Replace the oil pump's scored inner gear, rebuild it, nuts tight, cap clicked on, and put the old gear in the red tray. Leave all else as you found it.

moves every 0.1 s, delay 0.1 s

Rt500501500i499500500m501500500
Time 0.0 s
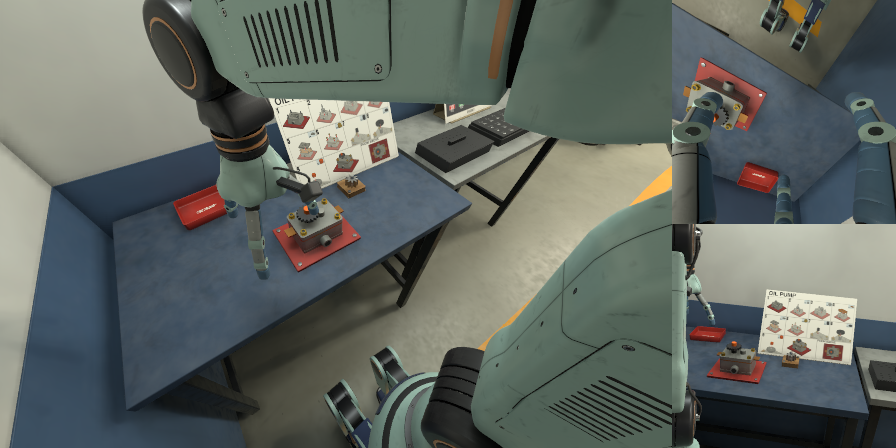C550 R474577316501600501416501445142t500418647i571541647m429541647e545507266

R501499502500503500500t500512500i490494500m510494500
R501497506500507500500
R502496511500511500500t500510499i491495499m509495499
R504496516500514500500t500507499i491495499m509495499
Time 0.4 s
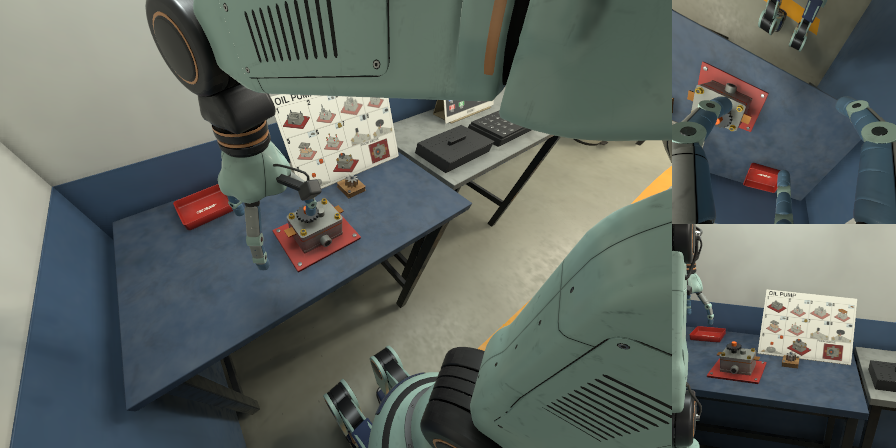C550 R475576318501600501413501451125t500429647i561535647m439535647e544507267

R506500521500515500500t500506500i490495500m510495500
R506505525500515500500t500505500i490494500m510494500
R506510527500515500500t500506500i489494500m511494500
R506512526500515500500t500507500i490494500m510494500
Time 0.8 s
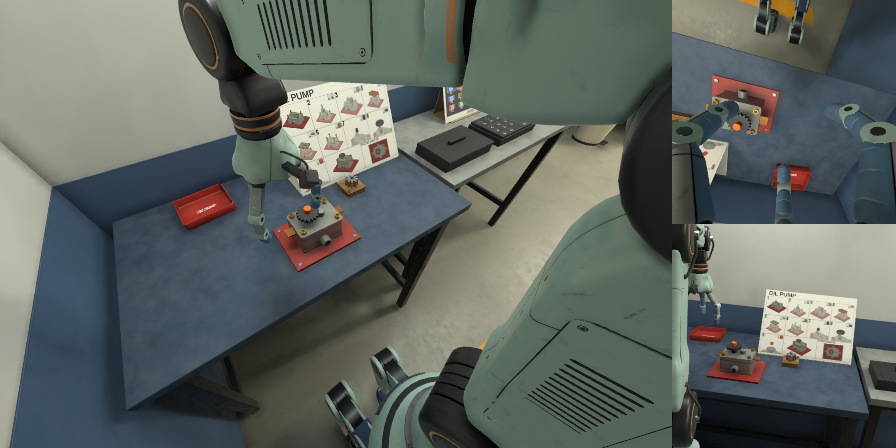C550 R477577327500600500404500472102t500437647i550529647m450529647e541507269

R506513525501515500500t500508500i490494500m510494500
R506514525501514500500t500509500i490494500m510494500
R506514525500515500500t500509500i490494500m510494500
R506514525500515500500t500509500i490494500m510494500
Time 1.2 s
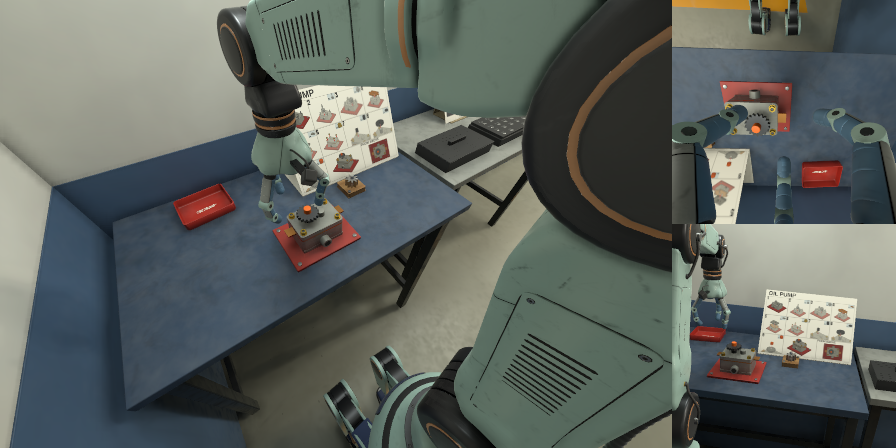C550 R480583338500600500400500494076t500448646i537522647m463522647e536508273

R506514524501515500500t500512500i490494500m510494500
R506514524501515500500t500512500i489494500m511494500
R506516523500515500500t500512500i491495500m509495500
R505517522500515500500t500512500i495497500m505497500
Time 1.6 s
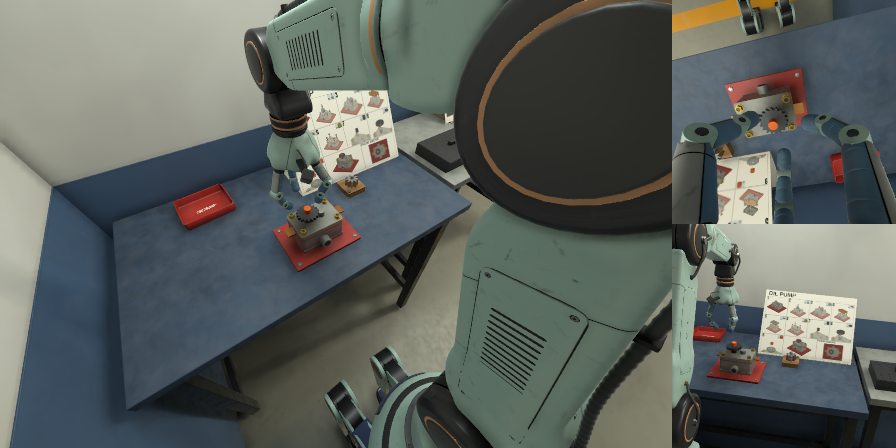C550 R482589349500600500402500518048t500462647i525515647m475515647e532511279

R504516519501515500500t500512500i497498500m503498500
R503513513501514500500t500503499i494496498m506496498
R502509508500512500500t500513494i480489490m520489490
R502506505500510500500t500506498i494496497m506496497
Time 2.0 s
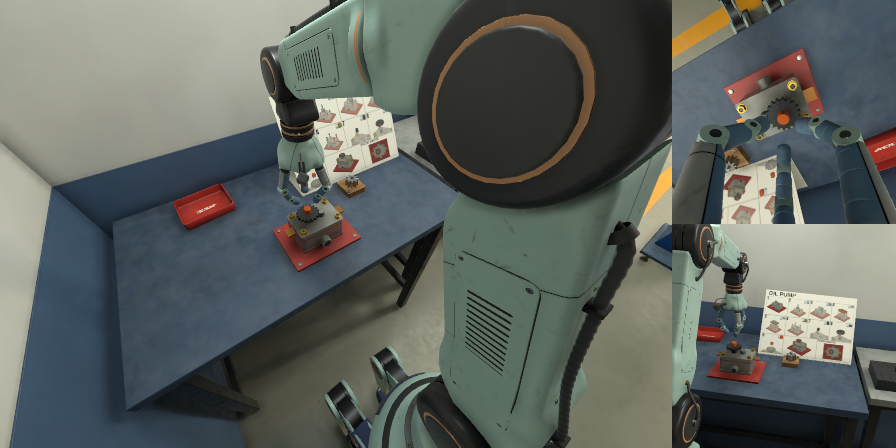C550 R484596356500600500408500538030t500473646i518510646m482510646e529513285

R501503503500506500500t500513496i488493494m512493494
Rt500496503i507504504m493504504
R500500500i511507505m489507505
hold
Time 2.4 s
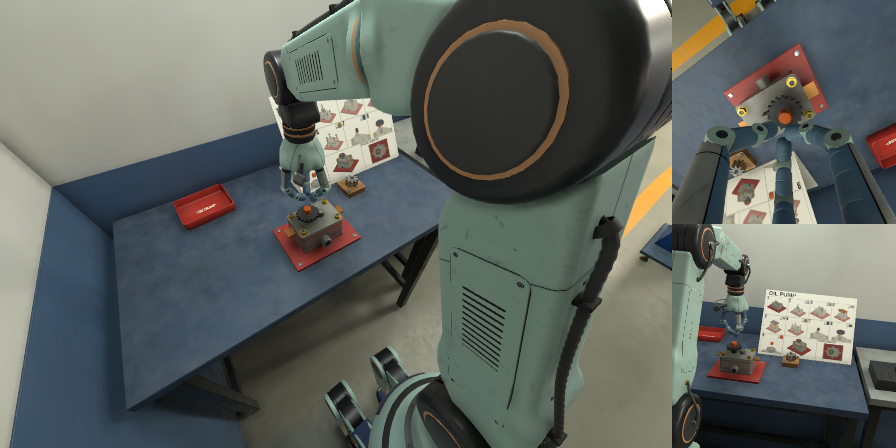C550 R484597357500600500411500545014t500481644i511506643m489506643e528513286

Rt500498502
Ri503501501m497501501
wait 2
R500501500
R499505499501501500500
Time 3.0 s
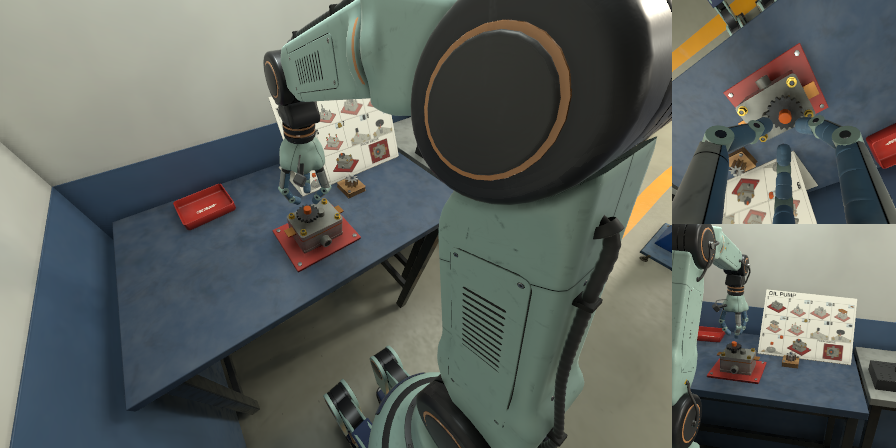C550 R484597357500600500411500545031t500477647i520511646m480511646e528513286

R499509498
R499514498
R500518499
R500517500
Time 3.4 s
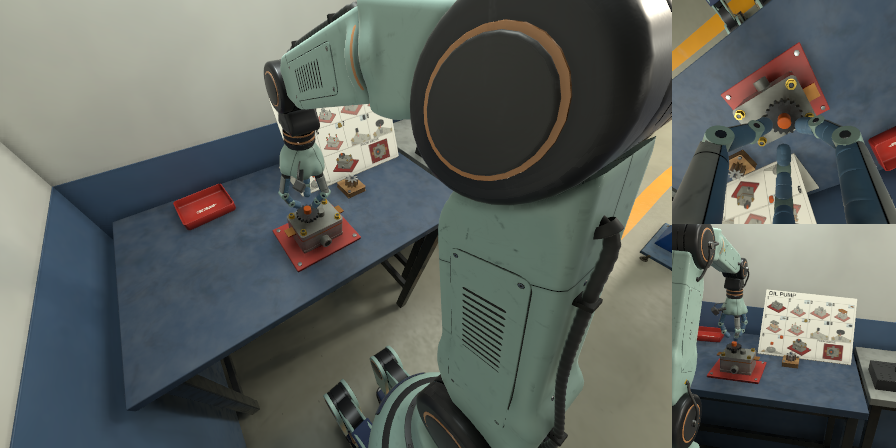C550 R484601357500600501411500546031t500477647i520511646m480511646e528513287

R500513500
R500508500
R500504500
hold
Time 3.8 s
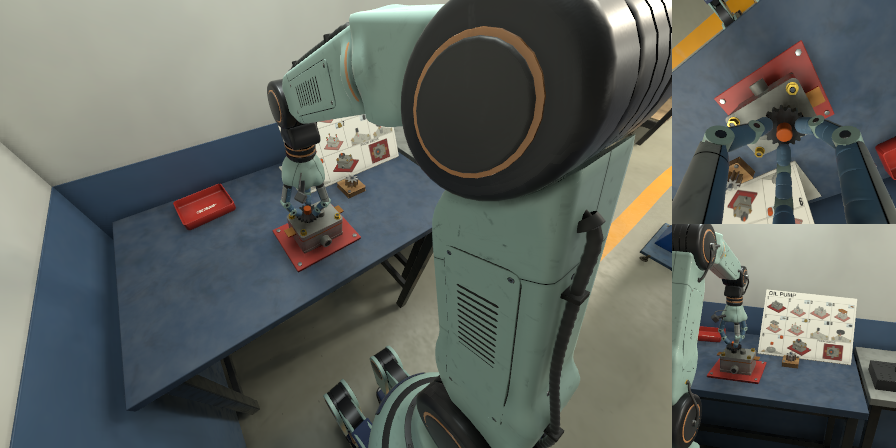C550 R484606357500600500411500546031t500477647i520511646m480511646e527514288

hold
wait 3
Rt500506499i496498500m504498500
hold
Rt500506500i496498500m504498500
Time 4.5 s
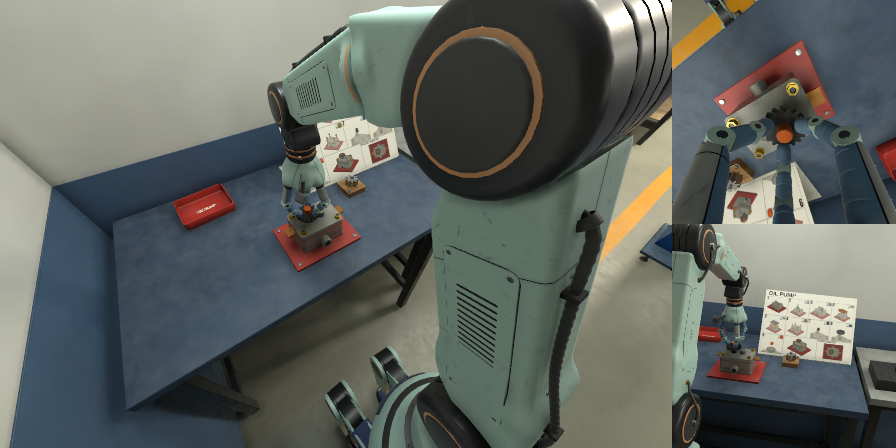C550 R484607357500600500411500546026t500480647i519511647m481511647e527514288

Rt500504500i496498500m504498500
Rt500504500i496498500m504498500
Ri496498500m504498500
Rt500499500i499500500m505497500
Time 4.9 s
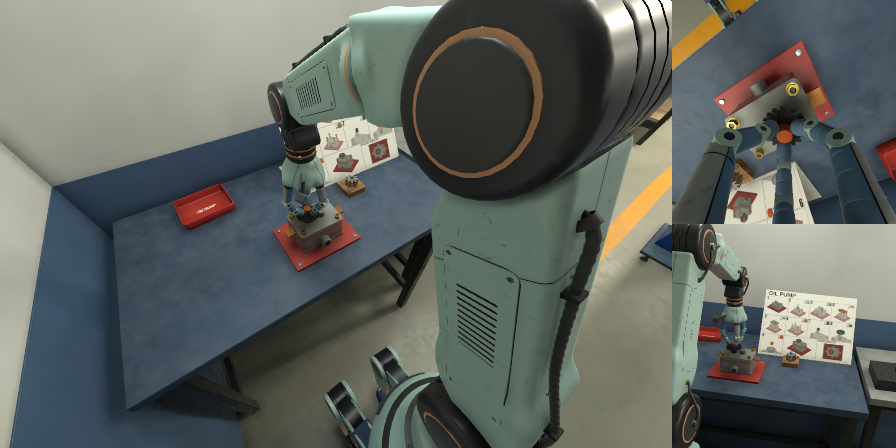C550 R484607357500600500411500546017t500485647i515508647m486508647e527514288

Rt500505497i493496496m507496496
Rt500516492i481489488m518490488
Rt500519490i477487485m522488485
R500498500m520489486
R500496500
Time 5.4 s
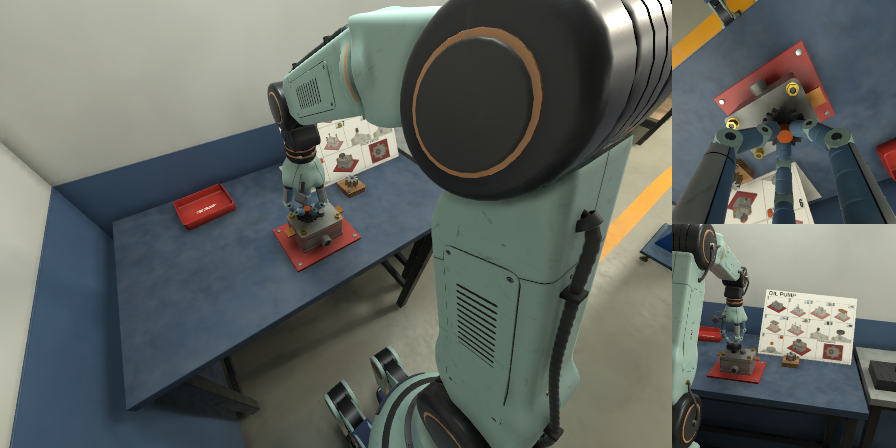C550 R484607357500600500411500546013t500486646i514508646m488507646e527514288

R500494500t500516491
R500493500t500519490i476485483m523488484
R500494500t500517490i477486484m522489485
R500496500t500516491i478487485m520490486
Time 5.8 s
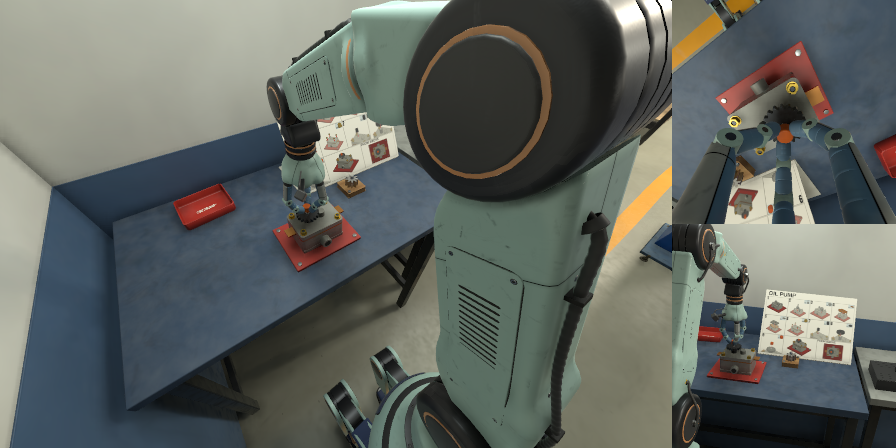C549 R484605357500600501411499546013t500487646i514508646m488507646e527514287

R500497500m520489487
hold
hold
hold
hold
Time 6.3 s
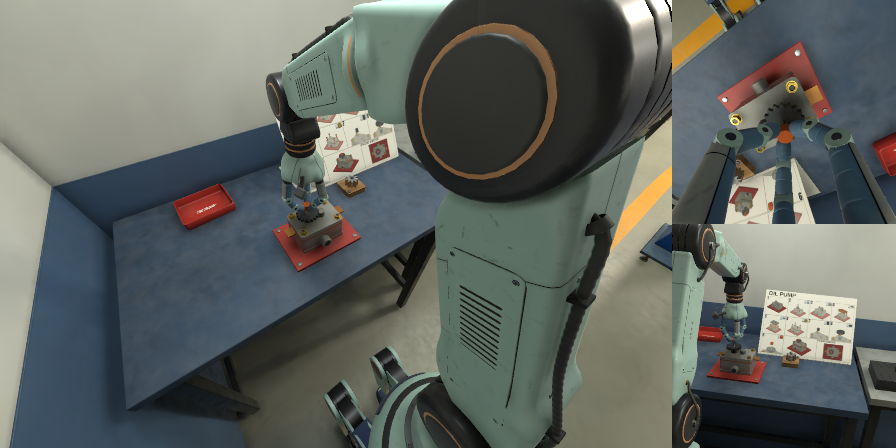C550 R484603357500600501411499546013t500487646i514508646m488507646e528514287

hold
R500498500t500513494i482489489m517492490
R501495500t500510495i485491491m514494492
R509491502t500509496i487492493m512495494
R520489505t500508496i488493494m510496495
R533493508t500507497i489494495m509496496
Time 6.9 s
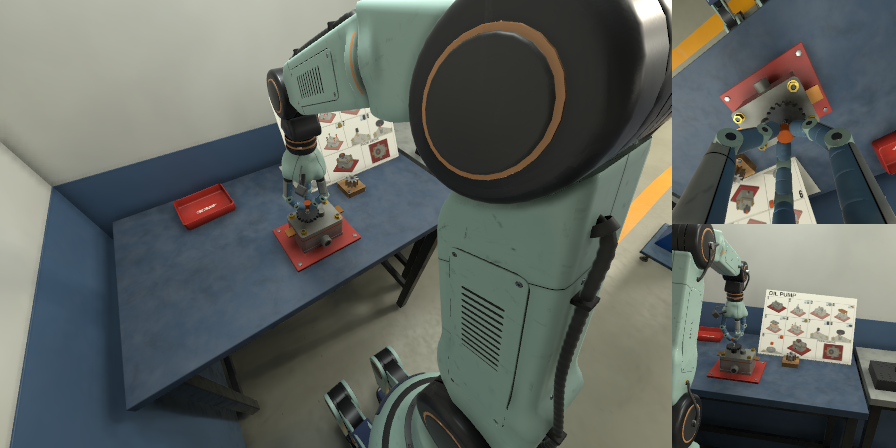C550 R485601357500600500411500546013t500486646i514508646m487507646e529513286

R542499509t500506497i490494495m509497496
R544505510
R545510510t500507497i489493494
R541518510m510496495
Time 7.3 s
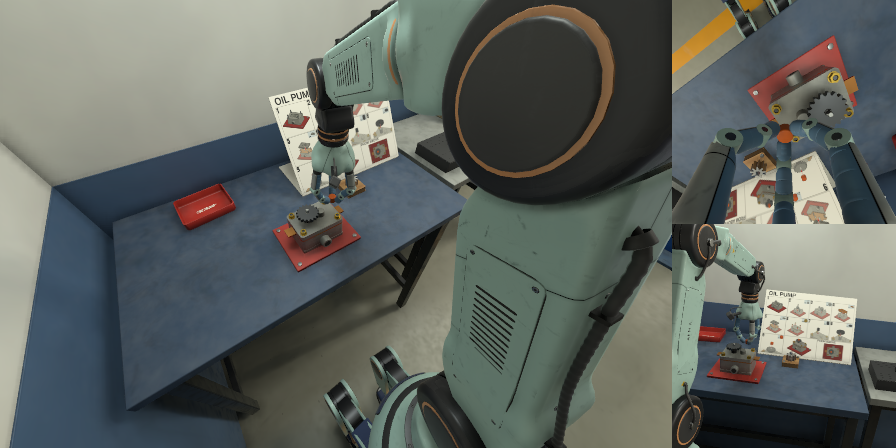C550 R502601361499600500411499546014t500486646i514508647m487507646e532512284

R537526508t500508496i487492493
R529534506
R522540505i488493493
R516540504
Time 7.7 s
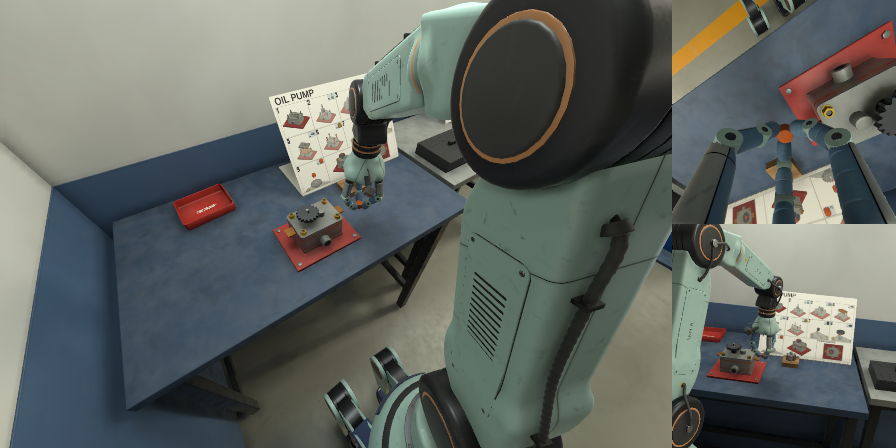C550 R516609364499600500411499545014t500486646i514508647m487507646e534513288

R513536503
R510530502
R509525501
R505518501
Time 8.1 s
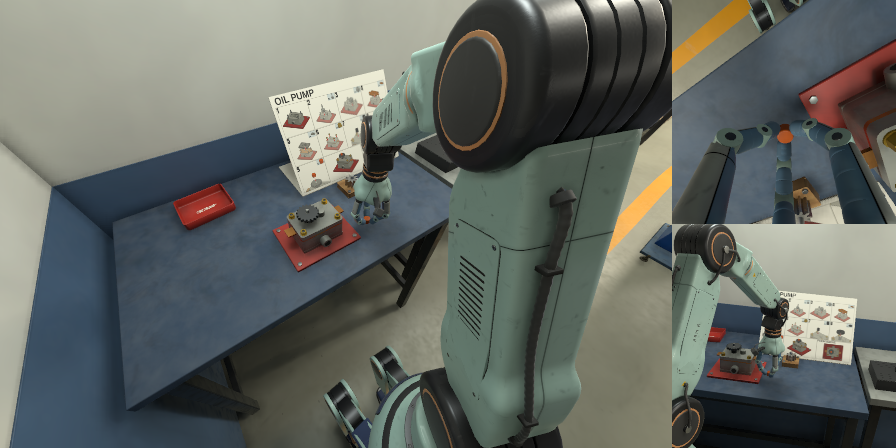C550 R524627366499600500411500545014t500486646i514508646m487507646e534516295

R501512500
R500507499
R500505500
hold
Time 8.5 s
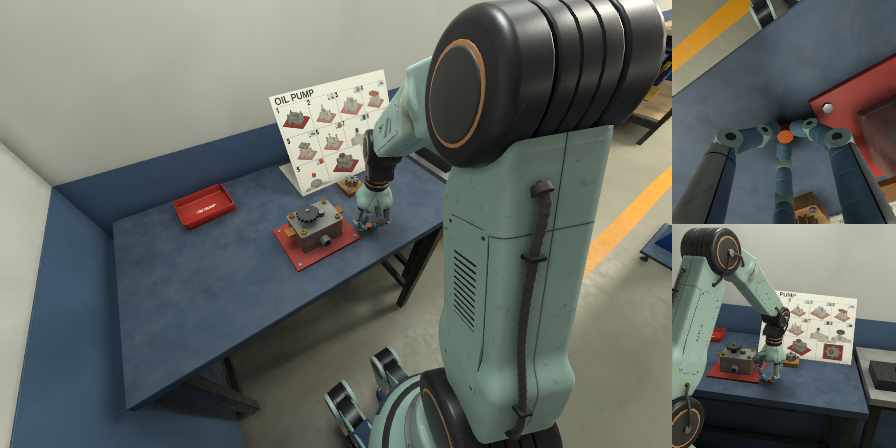C550 R525633366500600500411500545014t500486646i514508646m487507646e533518298

hold
hold
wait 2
Rt500504498i494497497m505498497
Rt500499500i499500500m501500500
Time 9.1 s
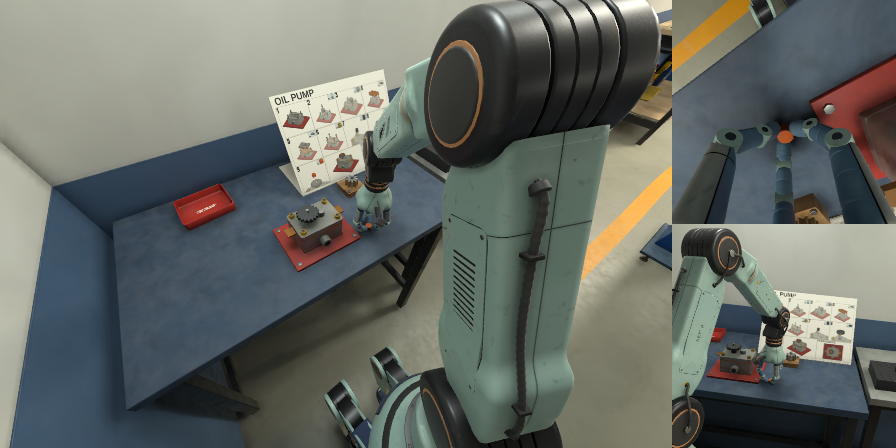C550 R525634366500600500411500545014t500486646i514508646m487507646e533518299

Rt500498500i502501500m498501500
R500500500t500496500i504502500m497502500
Rt500489500i509505500m491505500
Rt500477500i520512500m481511500
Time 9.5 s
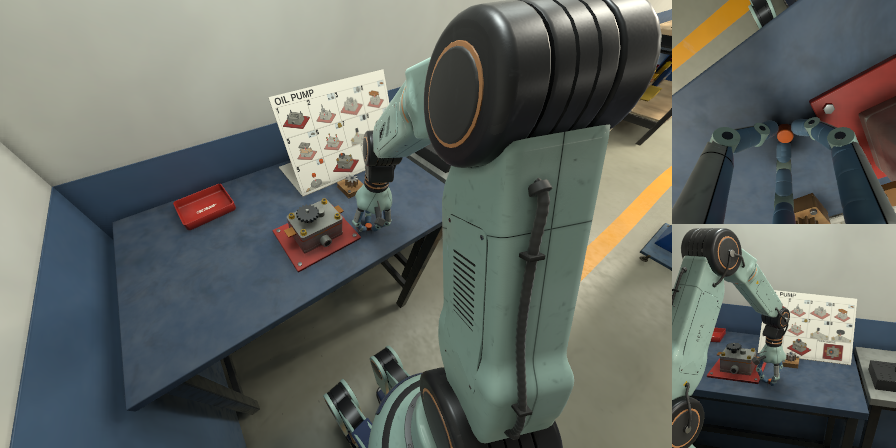C550 R525634366500600500411500545021t500483646i517510646m485509646e533518299

Rt500477500i517510500m482511500
Rt500481500i513508500
Rt500493500i510506500m494503500
Rt500501500i510506501
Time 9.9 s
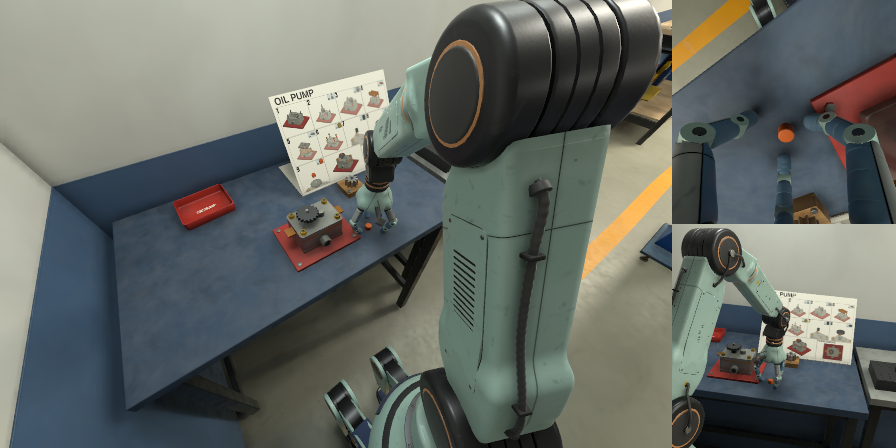C550 R525634366499600500411499545062t500457646i530517645m466520646e533518299

R499499499i511506501
R498497499i512507501
R498493499
R499489499i511506502
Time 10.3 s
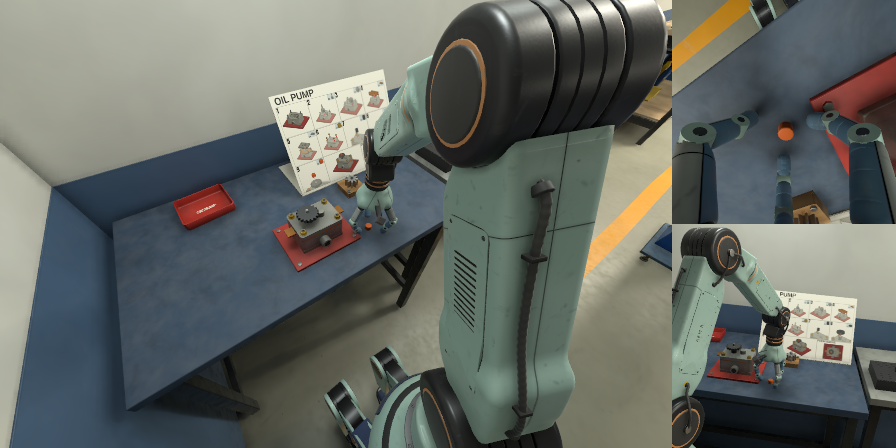C550 R525633366499600500411499545064t500459646i534519645m465520646e533517298

R497483499
R494477499i498499500
R489469498i494497500
R484461497500501500500i493496499
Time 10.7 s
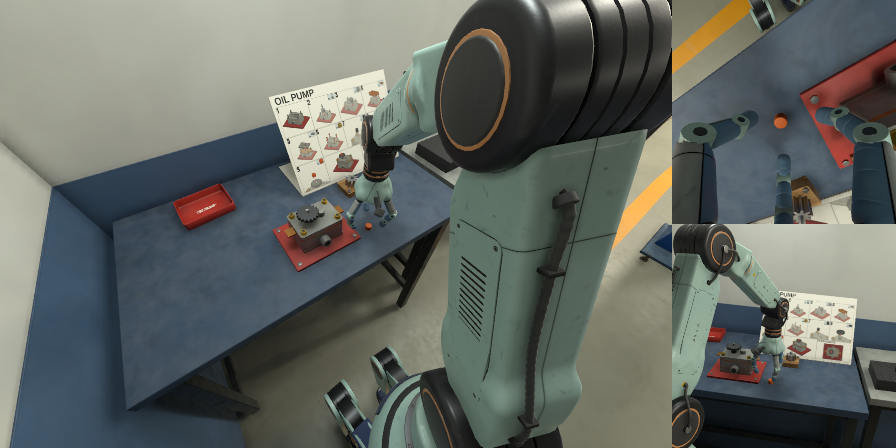C550 R523624365500600500411500546070t500459646i541523647m465520646e534515294

R478457495i496498500
R472459494i498499500
R465466493499501500500
R458477491
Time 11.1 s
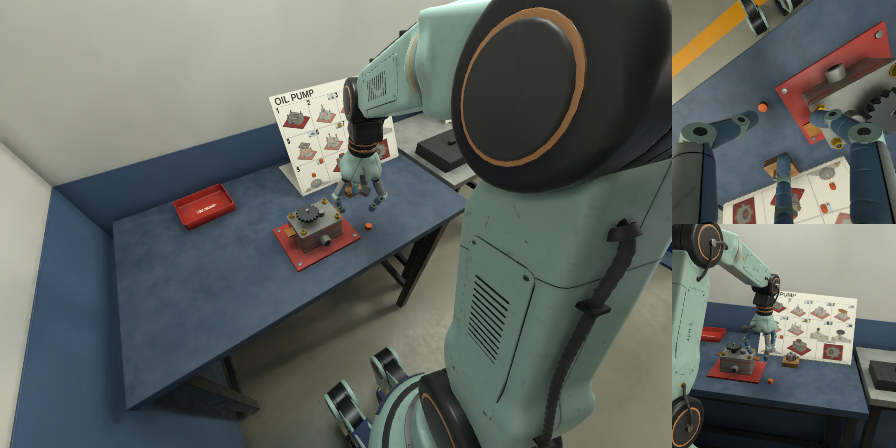C550 R512606363500600501412500547066t500459646i536521647m465520646e534512286

R453484490
R451489490
R456496490
R467503492500501501500
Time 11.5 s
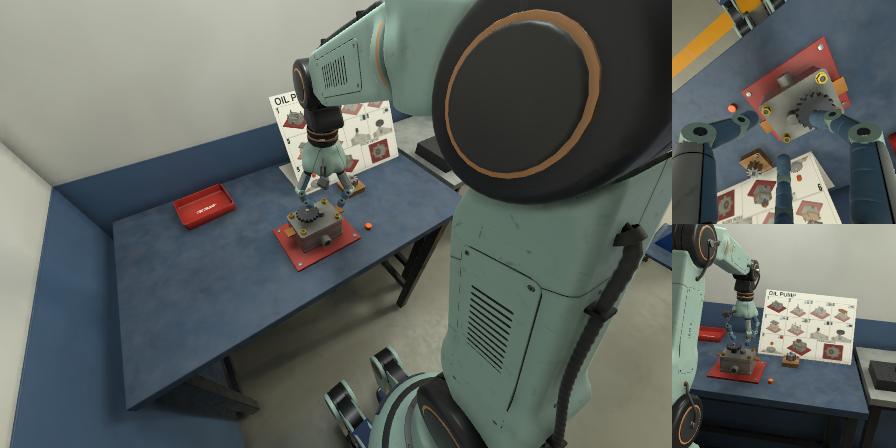C550 R492599359501600500412500547066t500459646i535521647m465520646e531512285

R479507495
R488507498
R493504499
R497502499
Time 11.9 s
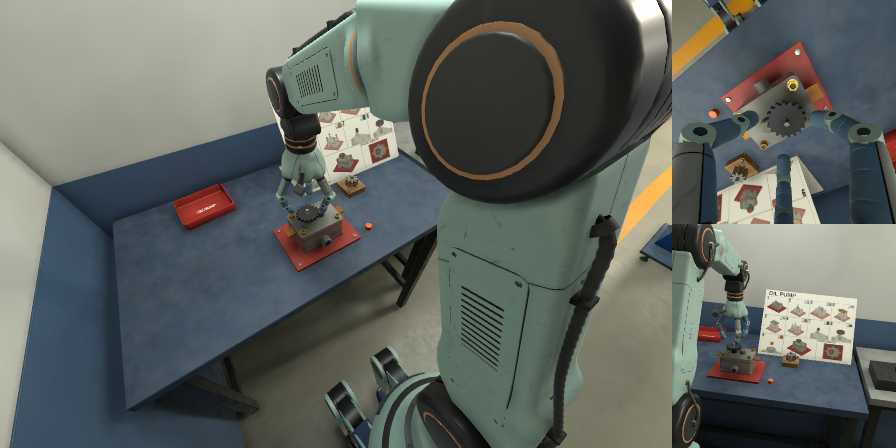C550 R484602357500600500412500548066t500459646i535521647m465520646e528514287

hold
hold
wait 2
R500503501499501500500
R501507501
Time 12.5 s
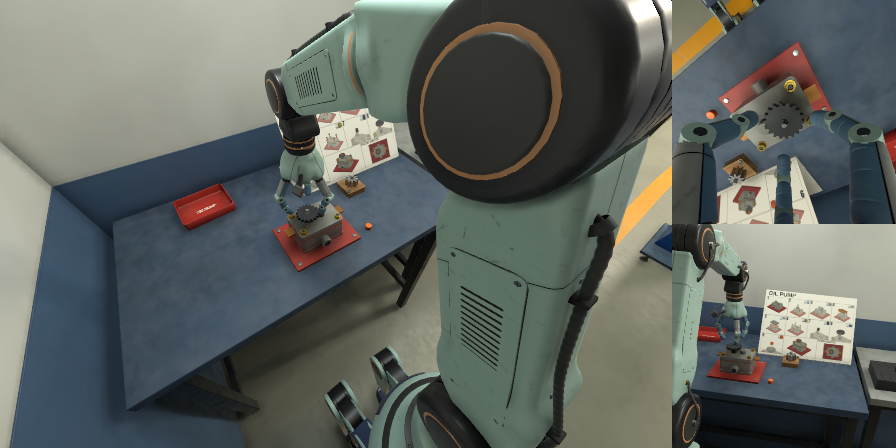C550 R484602356500600500412500548066t500459646i535521647m465520646e528514287

R501512501
R500514500
R500513499
R500509500
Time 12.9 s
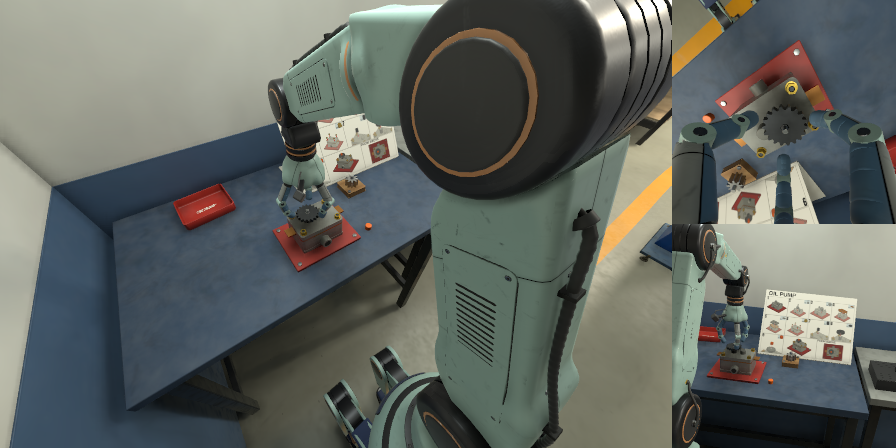C550 R484607357500600499413500549066t500459646i535521647m465520646e527514288

R500505500
R500503500
hold
hold
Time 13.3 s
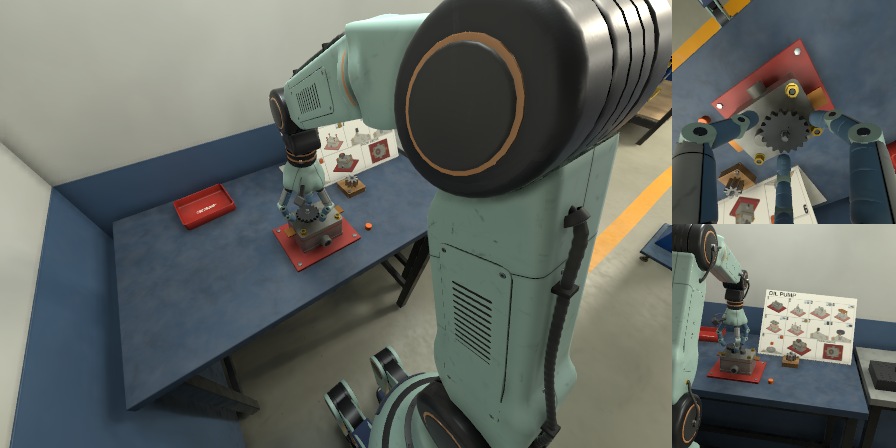C550 R484610357500600500413500549066t500459646i535521647m465520646e526515289

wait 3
Rt500504500i496497500m504498500
hold
Rt500504500i496498500m504498500
Rt500504500i496498500m504498500
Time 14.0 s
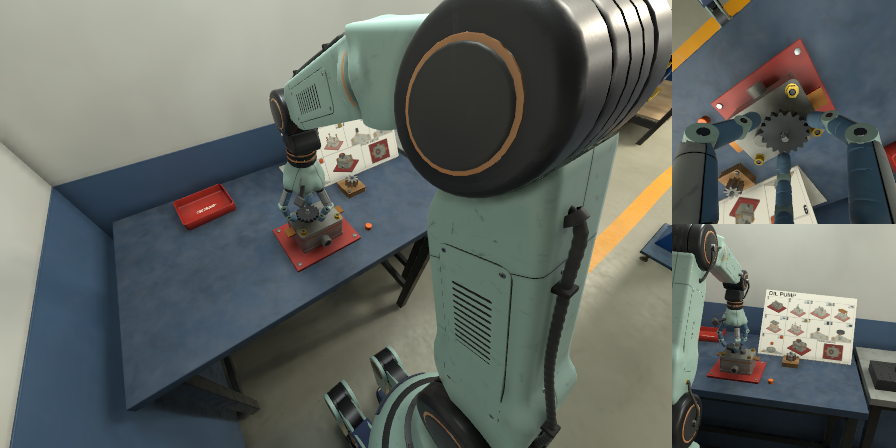C550 R484610357500600500413500549060t500462646i533519647m467519646e526515289

Rt500504500i496498500m504498500
Rt500504500i500501500m504498500
Rt500502500i497498499m503499499
Rt500505499i492495498m507496498
Rt500508497i487492496m511494496
hold
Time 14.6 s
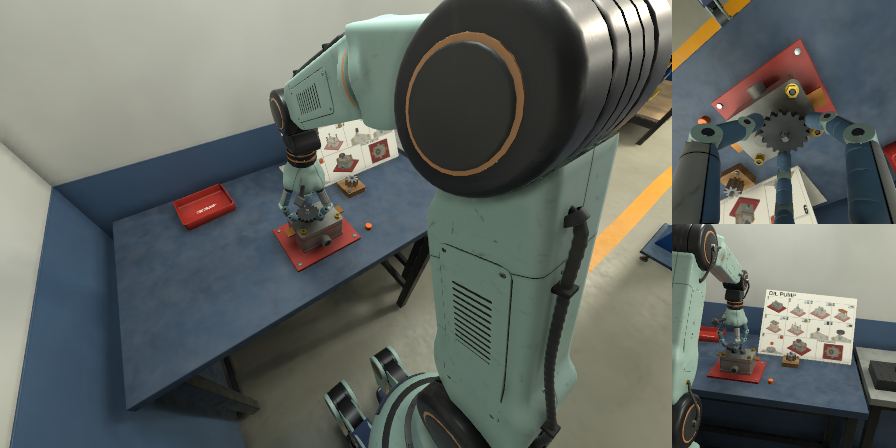C550 R484610357500600500413500549053t500466647i531517647m471517646e526515289

R500499500m510494497
R500497500i488494496
R500493500
R500489500
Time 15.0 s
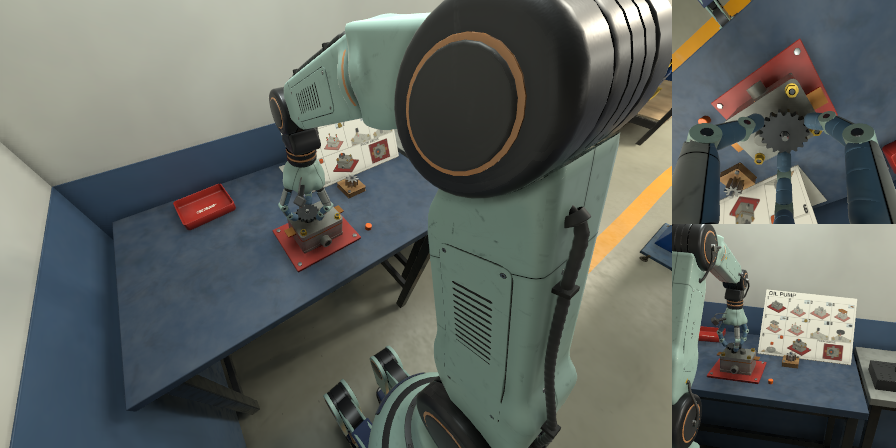C550 R484609357500600499413500549052t500466646i530517646m471517646e526515289

R500485500
R500481500
R506483503
R518491509
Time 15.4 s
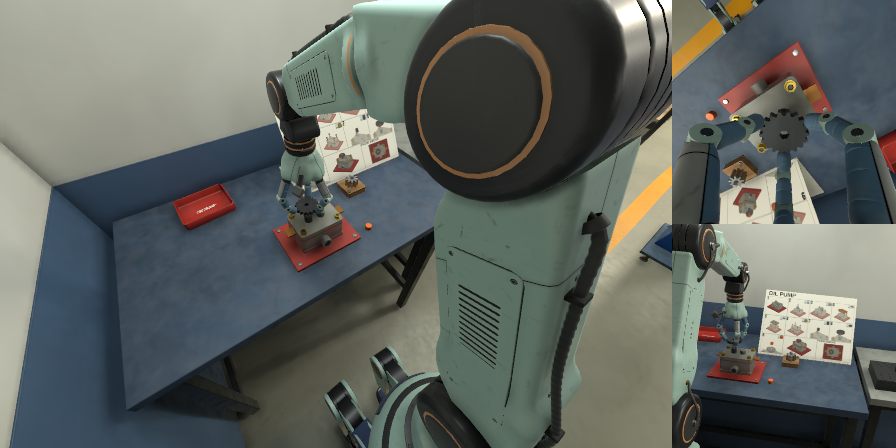C550 R484602357500600500413500549052t500466646i530517646m471517646e528514287

R531497515
R541502520
R546507522
R548511523
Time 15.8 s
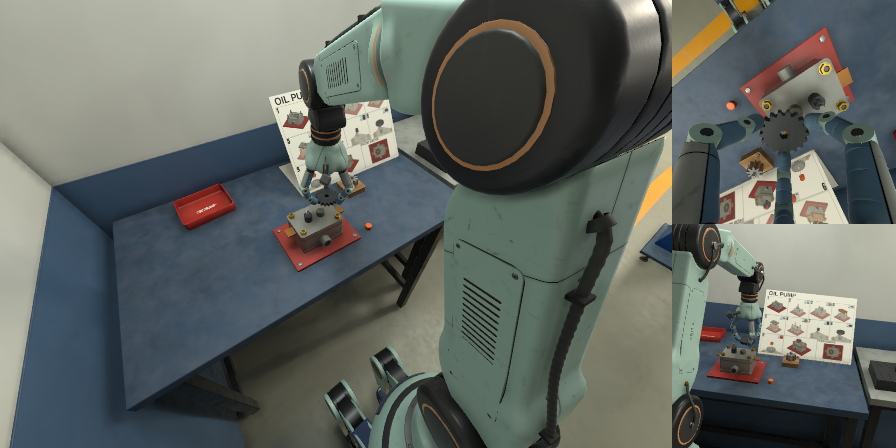C550 R498602364499600499413500549052t500466646i530517646m471516646e530513288

R547515522501500499500
R547518522
R546521522
R545524521
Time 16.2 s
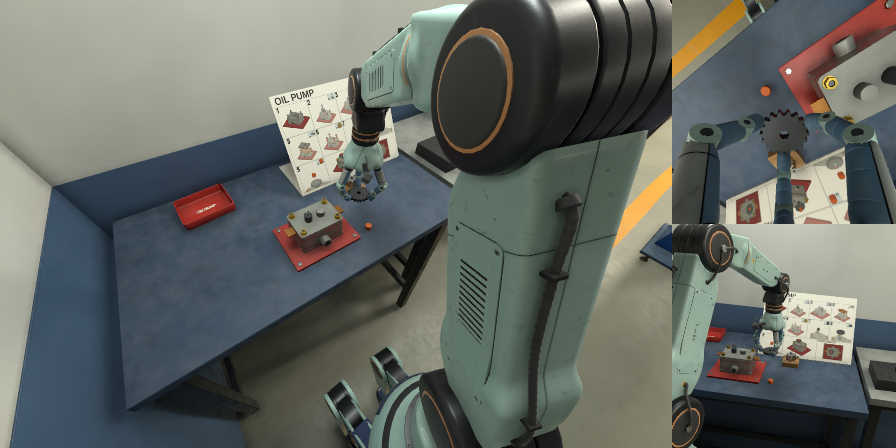C550 R519609374499600500413500549052t500466646i530517646m471516646e533515293

R544525520
R543526520
R540526520
R537526518
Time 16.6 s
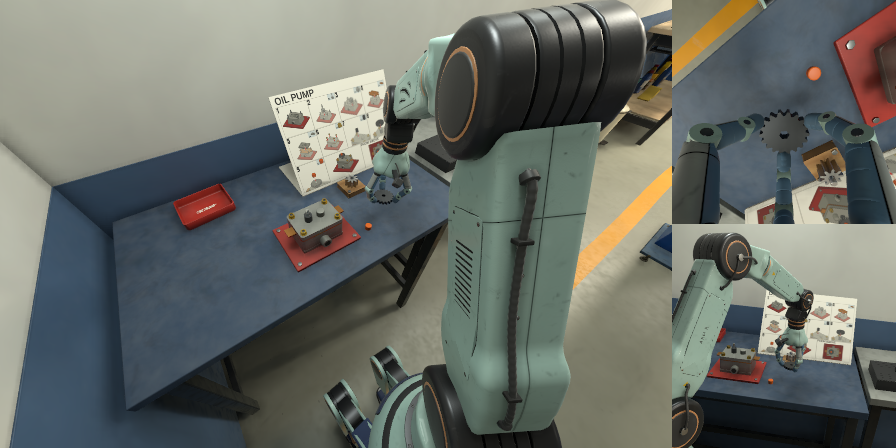C550 R535618381499600499413500549052t500466646i530517646m471516646e537520303

R530525514
R522522510
R514519507
R505514503
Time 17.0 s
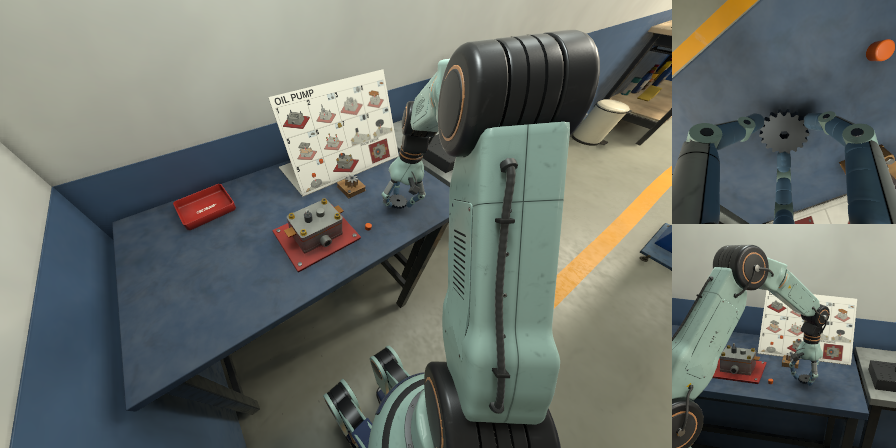C550 R550630388500600499413500549052t500466646i530517646m471516646e541526313

R500510500
R499505499
R500503500
R500502500
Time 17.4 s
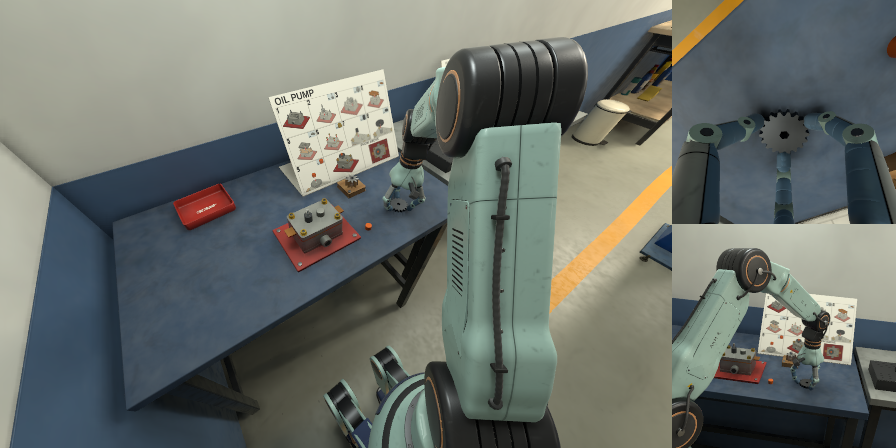C550 R550634389500600500413500549052t500466646i530517646m471516646e542527315

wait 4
Rt500504499i495497499m505497499
Rt500500501i499500500m501500500
Rt500498500i502501500m498501500
Rt500496500i503502500m497502500
hold
hold
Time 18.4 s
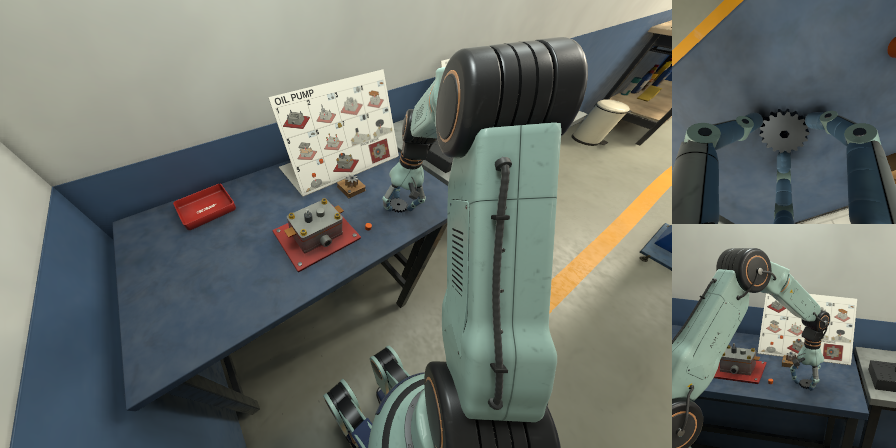C550 R550634389500600500413500549056t500463646i532518646m470517646e542527315

R500501500i502501500m498501500
Rm497501500
R500500500i502501500
R500498500t500498500m498501501
R500494500t500499500
R500490500
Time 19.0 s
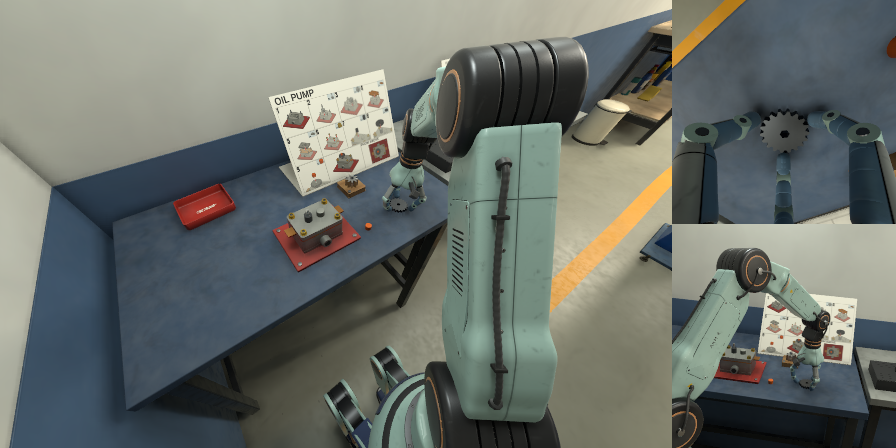C550 R550634389500600500413500549061t500462646i534519646m467519646e542527315

R495486498m500501500
R488482495i500500501
R478478490
R468475484500499500500
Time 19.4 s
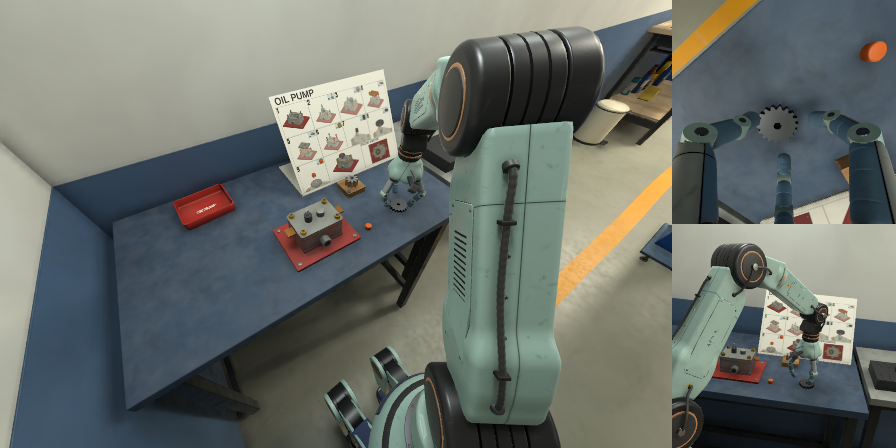C550 R548628388500600500413500549062t500461646i534520646m466520647e541525312

R461475481t500500501
R458477480
R457478480
R458479480499499501500
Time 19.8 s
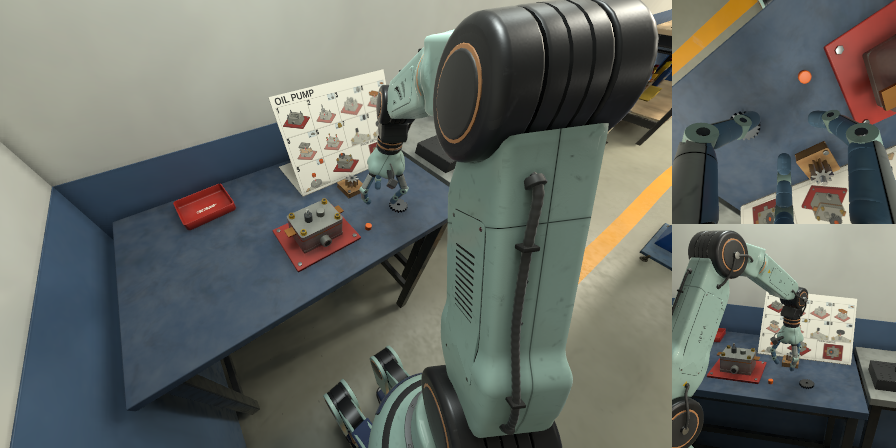C550 R530616379500600501412500548063t500461647i534520647m466520647e536519301

R458480480499498501500
R457481480
R455482479
R455483479
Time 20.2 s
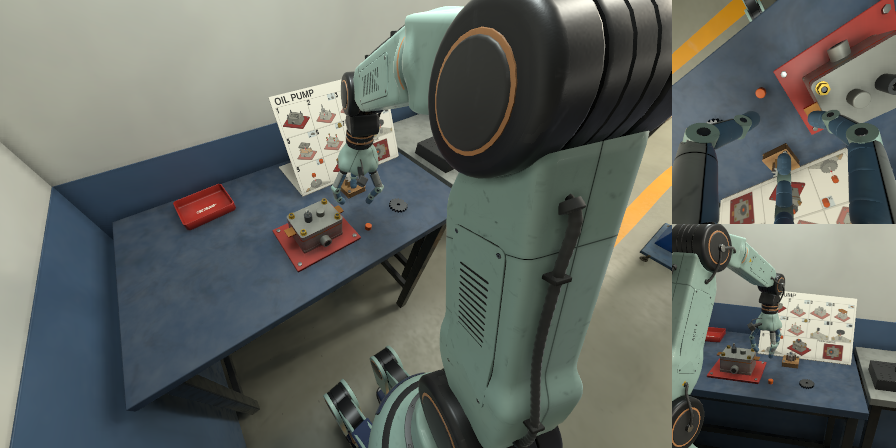C550 R511607370500600500411500547062t500461647i534520647m466520647e532515292

R456485479500499501500
R455488479
R460493481499499500500
R469500485
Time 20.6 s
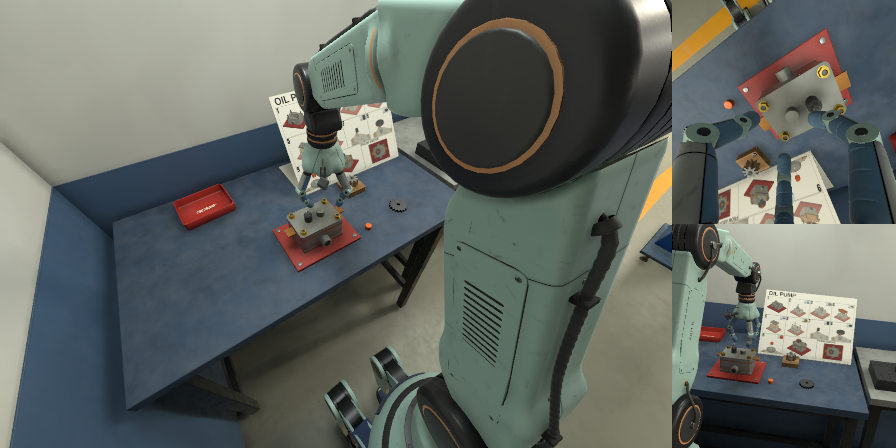C550 R492601361500600501411500546062t500461647i534520647m466520647e530513287

R480506490499499501500
R488506494
R493504497
hold
